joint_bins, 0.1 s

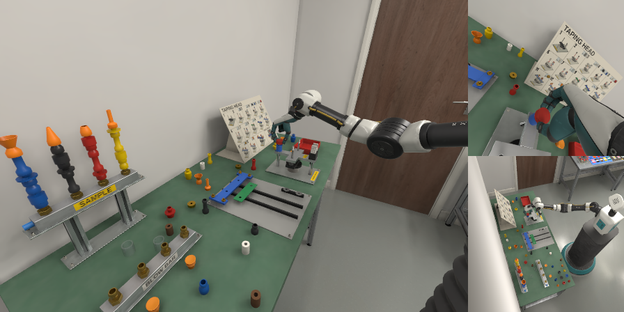R joints 48 44 53 30 -69 -1, 548 -640 141, 1 0 -100, 91 -42 1, 25, tips 15 26 124, 23 66 125, 5 65 125, -10 43 56, -22 42 51. Torso joints 378. Base. Camera 475 282 510, 27 -85 -44, -95 -30 -1

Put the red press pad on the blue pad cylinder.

128 129 132 128 124 130 26 128 128 128 128 128 128 128 128 128 128 128 128 128 128 128 128 128 128 128
